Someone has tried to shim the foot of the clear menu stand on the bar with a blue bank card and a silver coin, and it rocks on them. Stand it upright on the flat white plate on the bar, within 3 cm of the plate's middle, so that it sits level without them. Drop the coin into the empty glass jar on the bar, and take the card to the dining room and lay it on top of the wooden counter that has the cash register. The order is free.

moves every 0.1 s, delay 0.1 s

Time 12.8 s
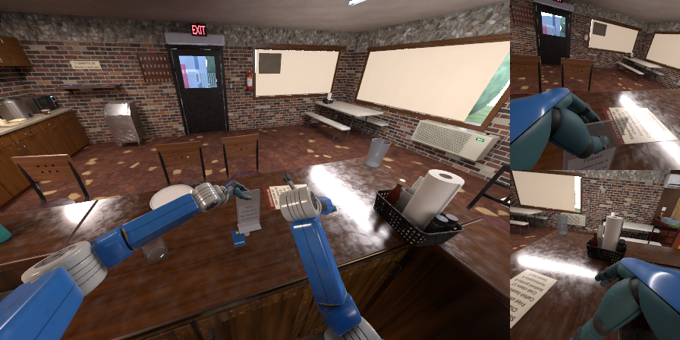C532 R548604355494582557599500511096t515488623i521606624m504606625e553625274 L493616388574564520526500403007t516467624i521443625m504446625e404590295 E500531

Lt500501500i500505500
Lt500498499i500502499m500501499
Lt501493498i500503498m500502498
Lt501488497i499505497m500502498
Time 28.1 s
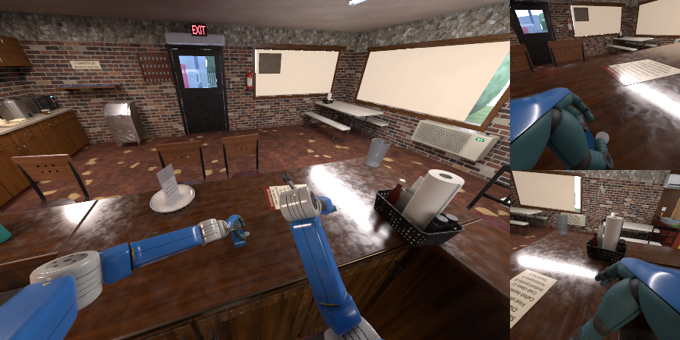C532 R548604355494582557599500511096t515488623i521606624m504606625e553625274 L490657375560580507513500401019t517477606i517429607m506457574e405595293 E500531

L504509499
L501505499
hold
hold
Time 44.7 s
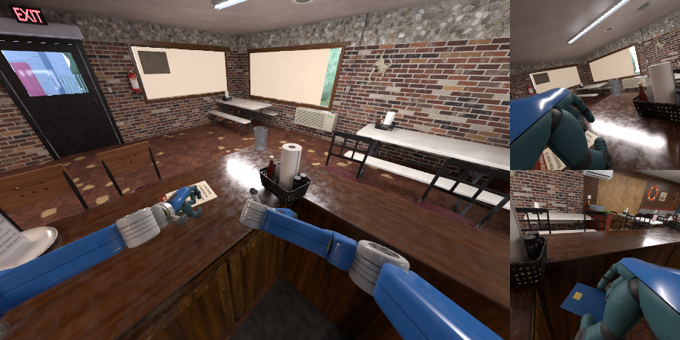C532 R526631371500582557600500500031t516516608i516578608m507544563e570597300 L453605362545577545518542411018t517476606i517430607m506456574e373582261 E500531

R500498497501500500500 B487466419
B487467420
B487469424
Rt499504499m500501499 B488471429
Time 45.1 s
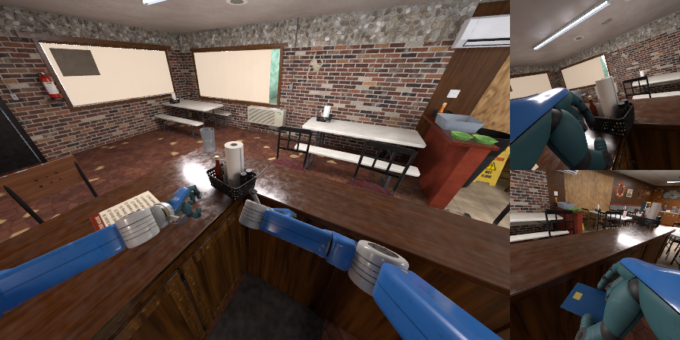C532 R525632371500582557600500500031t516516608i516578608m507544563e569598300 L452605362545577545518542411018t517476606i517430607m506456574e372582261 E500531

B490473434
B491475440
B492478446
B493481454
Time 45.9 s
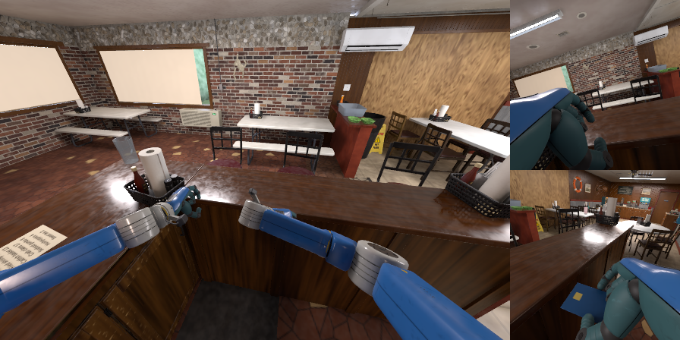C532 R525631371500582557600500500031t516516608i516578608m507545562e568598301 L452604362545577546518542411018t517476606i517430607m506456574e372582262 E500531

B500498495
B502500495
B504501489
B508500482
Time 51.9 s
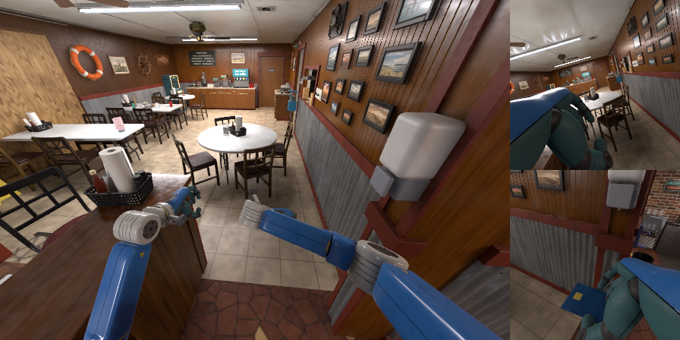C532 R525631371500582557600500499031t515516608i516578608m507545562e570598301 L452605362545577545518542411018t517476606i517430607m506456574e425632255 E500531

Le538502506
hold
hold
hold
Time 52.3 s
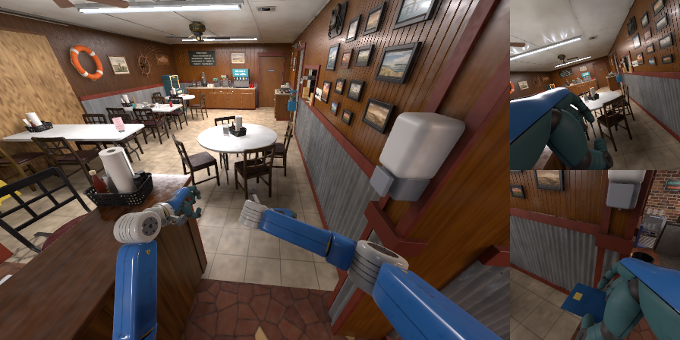C532 R525631371500582557600500499031t515516608i516578608m507545562e569598301 L452605362545577545518542411018t517476606i517430607m506456574e440633257 E500531

hold
B502500500
B505500500
B509500500
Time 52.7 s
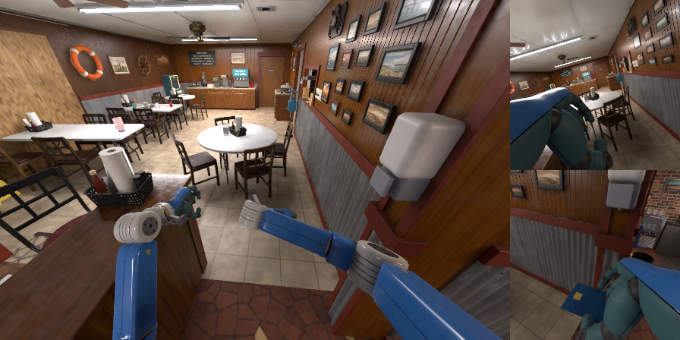C532 R525631371500582557600500500031t515516608i516578608m507545562e569598301 L452605362545577546518542411018t517476606i517430607m506456574e440633257 E500531

B514499501
B518499501
B523499501
B527499502
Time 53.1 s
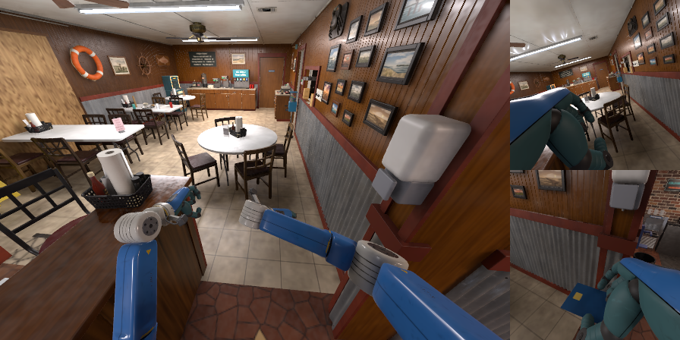C531 R525631371500582558600500500031t515516608i516578608m507545562e569598302 L452604363545577546518542411018t517476606i517430607m506456574e440633258 E500531

B531499502
B536499502
B540499502
B543499503
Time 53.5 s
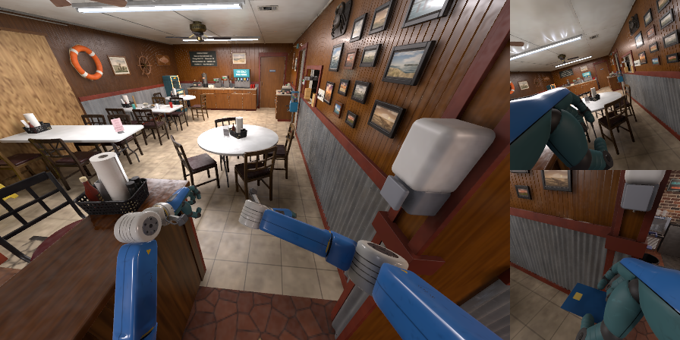C531 R525631371500582558600500500031t515516608i516578608m507545562e569598301 L452604362545577546518542411018t517476606i517430607m506456574e440633258 E500531

B547499503
B550498503
B553498503
Rt501504499 B557498504
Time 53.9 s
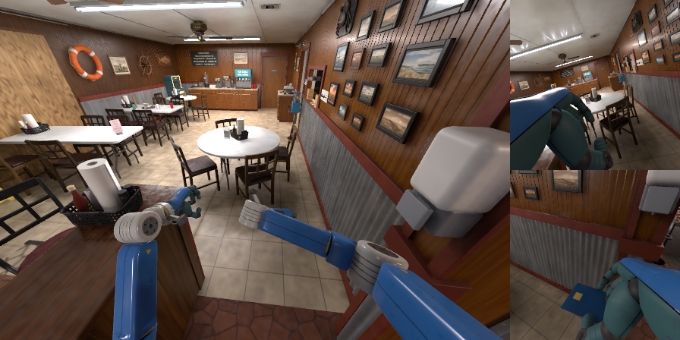C531 R525631371500582557600500500031t515516608i516578608m507545562e569598301 L452605362545577546518542411018t517476606i517430607m506456574e440633257 E500531

B559498504
B562498504
B564498504
B568498504
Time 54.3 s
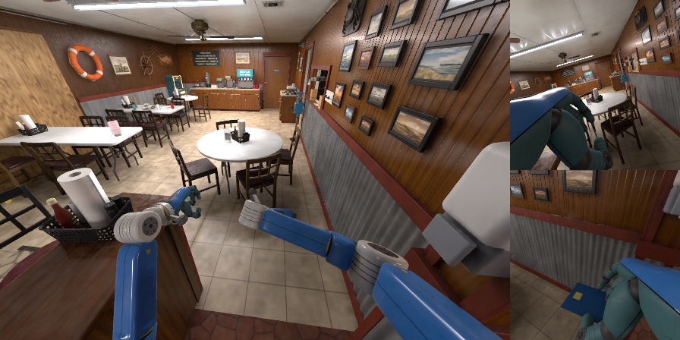C532 R525631371500582557600500500031t516516608i516578608m507545562e569598301 L452605362545577546518542411018t517476606i517430607m506456574e440633257 E500531

B570498504
B572498504
B572498504
B573498505
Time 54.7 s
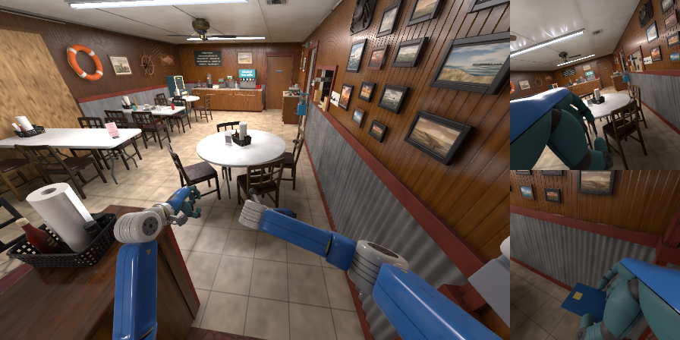C531 R525631371500582557600500500031t516516608i516578608m507545562e569598301 L452605362545577546518542411018t517476606i517430607m506456574e440633257 E500531

B575498505
B576498505
B576498504
B577497504
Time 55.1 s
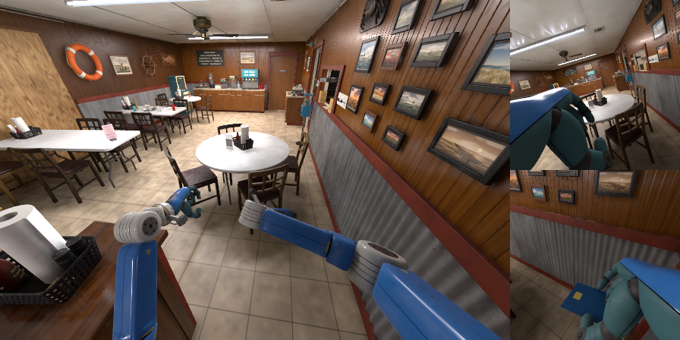C531 R525631371500582557600500500031t516516608i516578608m507545562e569598305 L452604362545577546518542411018t517476606i517430607m506456574e440633261 E500531

B577497505
B577498505
B575498505
B575498505
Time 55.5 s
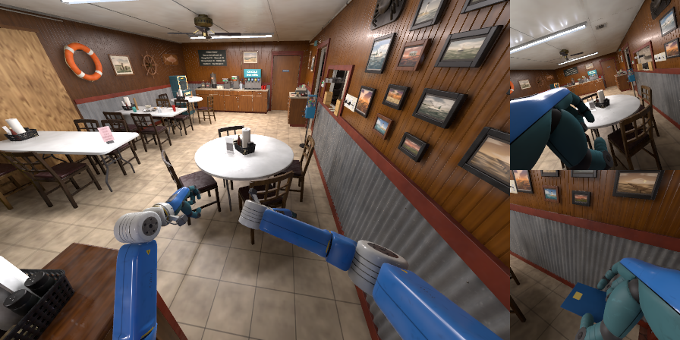C532 R525631371500582557600500499031t516516608i516578608m507545562e569598305 L452605362545577546518542411018t517476606i517430607m506456574e440633261 E500531

B575498505
B573498504
B572497504
B569498504
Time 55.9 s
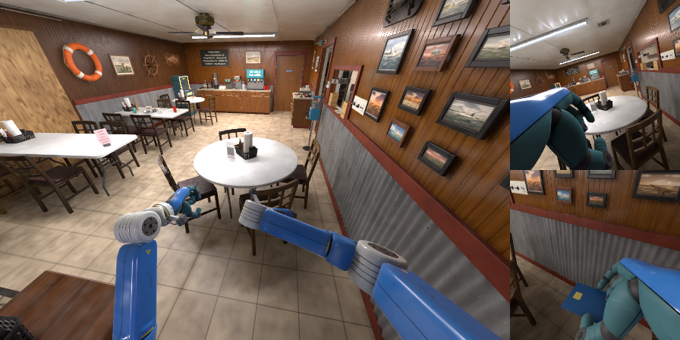C531 R525631371500582557600500499031t516516608i516578608m507545562e569598301 L452604362545577546518542411018t517476606i517430607m506456574e440633257 E500531

B568498504
B566498504
B562498504
B561498504
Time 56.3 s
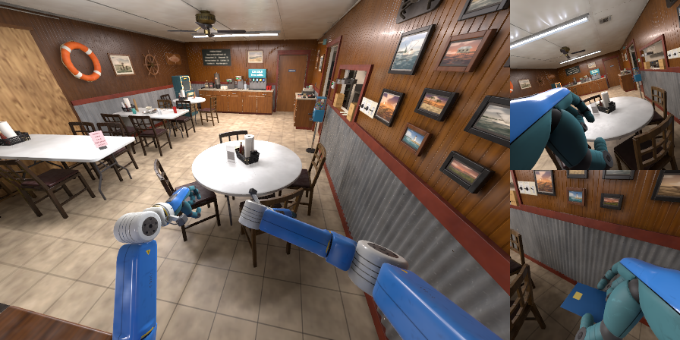C532 R525632371500582557600500499031t516516608i516578608m507545562e569598300 L452605362545577545518542411018t517476606i517430607m506456574e440633256 E500531

B558498504
B555498503
B551499503
B548499503
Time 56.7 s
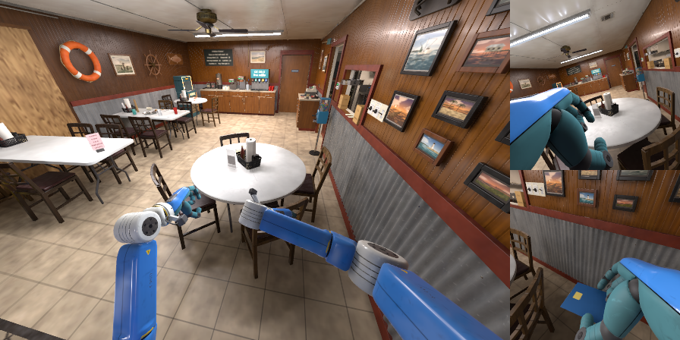C532 R525632371500582557600500499031t516516608i516578608m507545562e569598300 L452605362545577545518542411018t517476606i517430607m506456574e440633257 E500531

B544499503
B540498502
B536499502
B532499502
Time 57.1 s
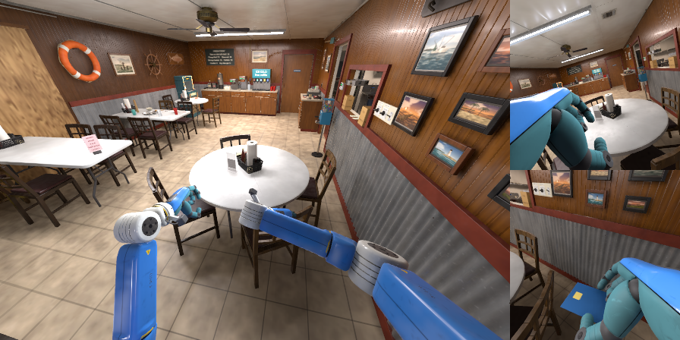C532 R525632371500582557600500499031t516516608i516578608m507545562e569598300 L452605362545577545518542411018t517476606i517430607m506456574e440633256 E500531

B529499502
B524499502
B520499501
B515500501
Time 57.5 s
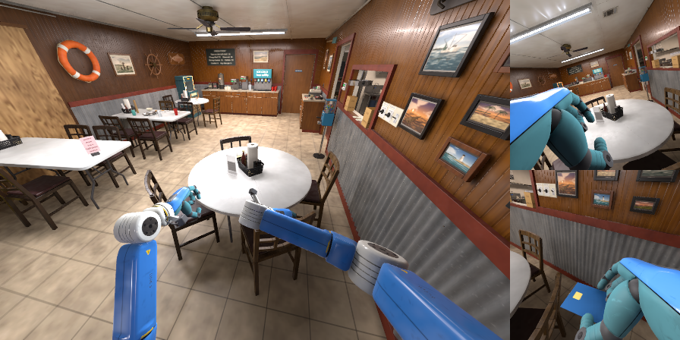C532 R525632371500582557600500499031t516516608i516578608m507545562e569598300 L452605362545577545518542411018t517476606i517430607m506456574e440633256 E500531

B511500501
B506500500
B503499501
B505500506
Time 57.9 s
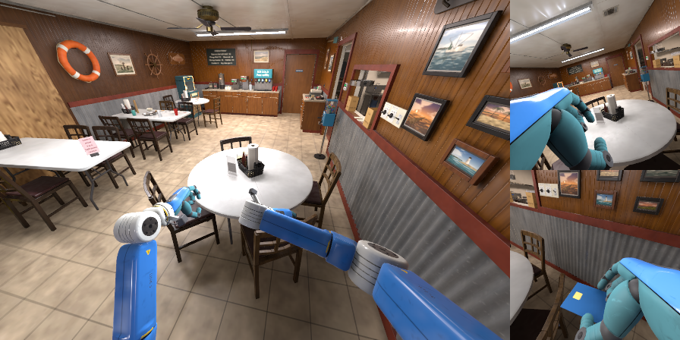C532 R525632371500582557600500499031t516516608i516578608m507545562e569598300 L452605362545577545518542411018t517476606i517430607m506456574e440633256 E500531

B513500516
B522500526
Rt499504499 B530501536
B538502545
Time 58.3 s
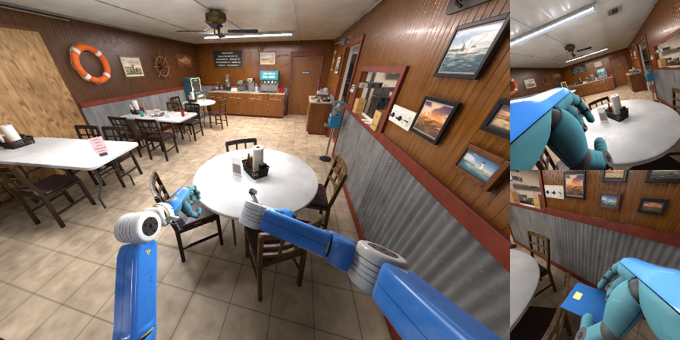C531 R525631372500581558600500500031t516516608i516578608m507545562e569598303 L452604363545576546518543411018t517476606i517430607m506456574e439634260 E500531

B545502554
B551502561
B557503568
B561504573
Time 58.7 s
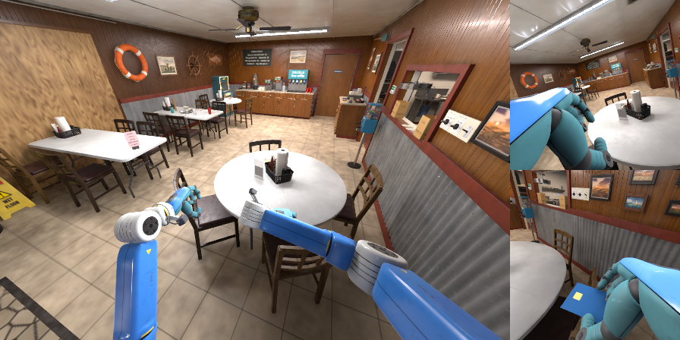C531 R525632371500582557600500500031t516516608i516578608m507545562e568598301 L452605362545577546518542411018t517476606i517430607m506456574e439633257 E500531

B564504577
B566505579
B568505581
B568505582
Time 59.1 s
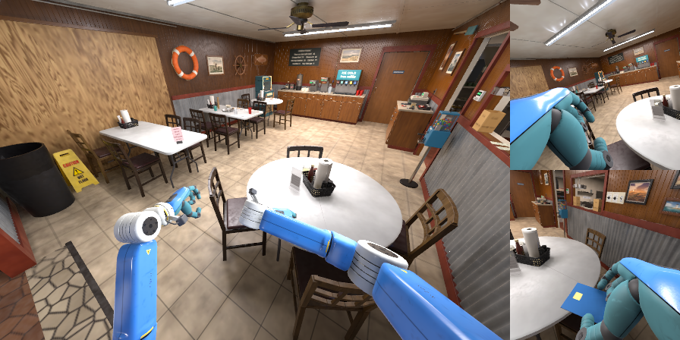C532 R525632371500582557600500499031t516516608i516578608m507545562e568598301 L452604362545577546518542411018t517476606i517430607m506456574e438633257 E500531

B566505581
B565505580
B563504576
B558503570
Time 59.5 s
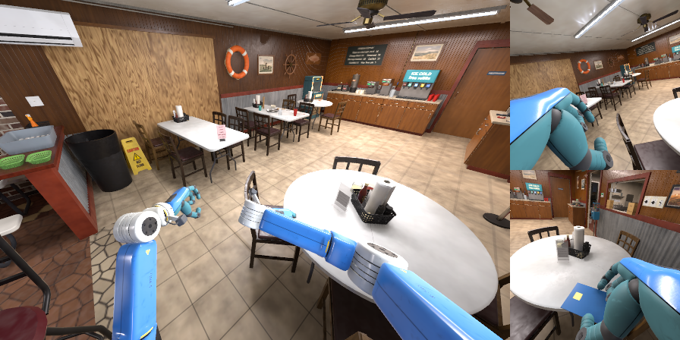C532 R525632371500582557600500499031t516516608i516578608m507545562e565598306 L451605362545577545518542411018t517476606i517430607m506456574e437633258 E500531

B553503563
B547502557
B541502550
B533501540
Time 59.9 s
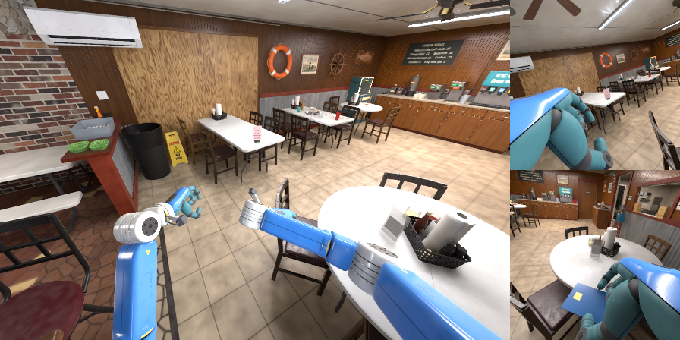C532 R525632370500582557600500499031t516516608i516578608m507545562e567598303 L452605362545577545518542411018t517476606i517430607m506456574e438633257 E500531

B525501530
B517500521
B509500511
B504500504
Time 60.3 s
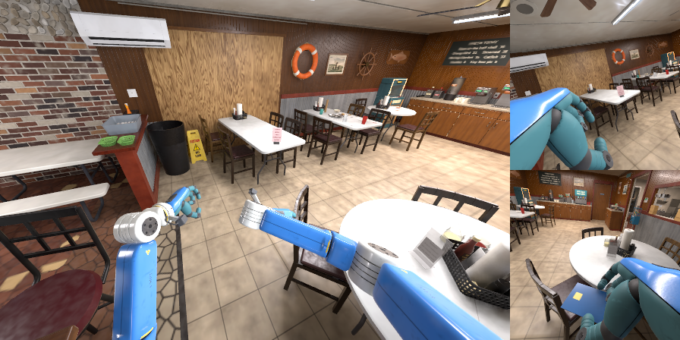C532 R525632370500582557600500499031t516516608i516578608m507545562e570598299 L452605361545577545518542411018t517476606i517430607m506456574e440633255 E500531

B506500502
B513500503
B520501506
B527501508
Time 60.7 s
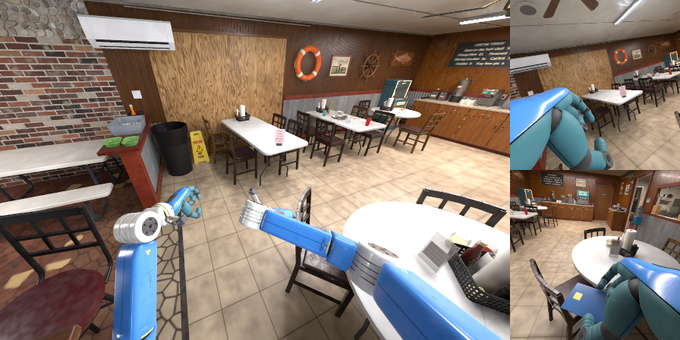C531 R525631371500582558600500499031t516516608i516578608m507545562e569598303 L452604362545577546518542411018t517476606i517430607m506456574e440634259 E500531

B534501510
B540501512
B545502514
B550502516
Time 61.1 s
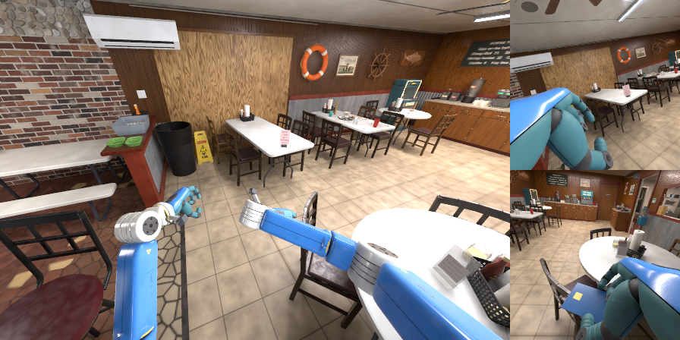C531 R525632371500582557600500500031t516516608i516578608m507545562e569598301 L452605363545577546518542411018t517476606i517430607m506456574e440633258 E500531

B556502517
B560502518
B563503519
B566503521
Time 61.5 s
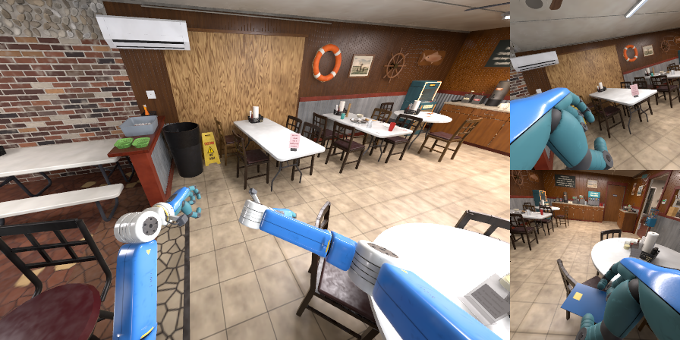C531 R525631372500582558600500500031t516516608i516578608m507545562e568598306 L452604363545577546518542411018t517476606i517430607m506456574e439634261 E500531

B570503522
B572503522
B574503522
B574503523
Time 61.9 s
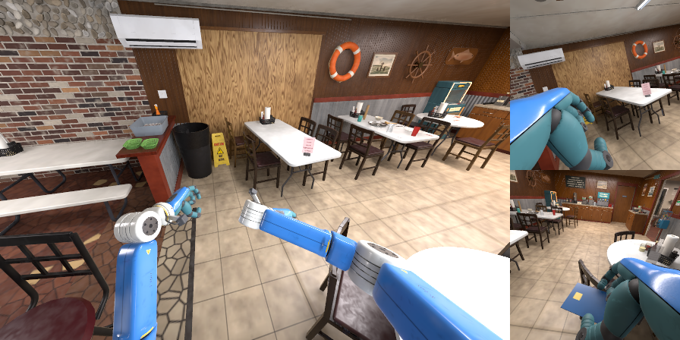C531 R525631371500582557600500499031t516516608i516578608m507545562e569598301 L452604362545577546518542411018t517476606i517430607m506456574e439633257 E500531

B575503523
B575504523
B573504522
B571503522
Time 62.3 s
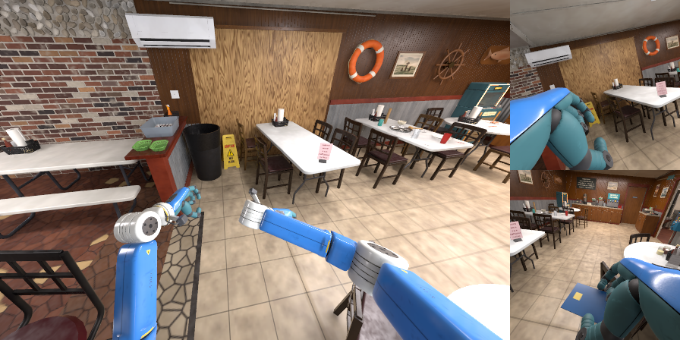C532 R525632371500582557600500499031t516516608i516578608m507545562e569598301 L452605362545577545518542411018t517476606i517430607m506456574e439633257 E500531

B568502521
B565503520
B563503519
B558502518
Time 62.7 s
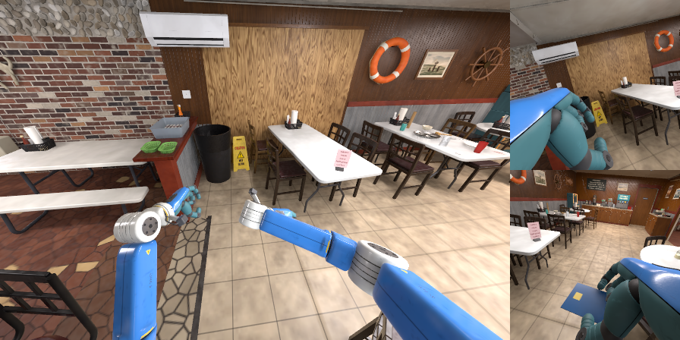C532 R525632371500582557600500499031t516516608i516578608m507545562e569598300 L452605362545577545518542411018t517476606i517430607m506456574e440633257 E500531

B553502517
B549502515
B543502513
B538501512
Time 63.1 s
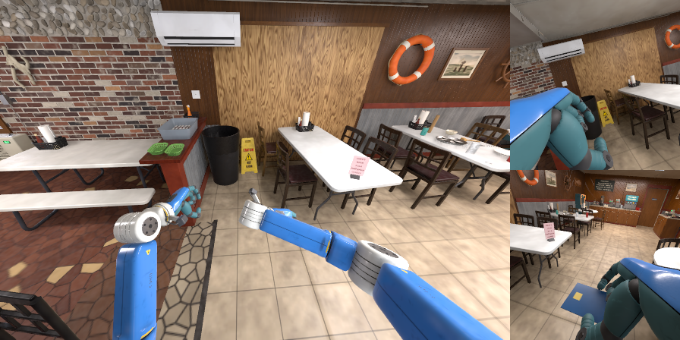C532 R525632370500582557600500499031t516516608i516578608m507545562e569598299 L452605362545577545518542411018t517476606i517430607m506456574e440633256 E500531

B531501510
B526501508
B519501506
B512500504
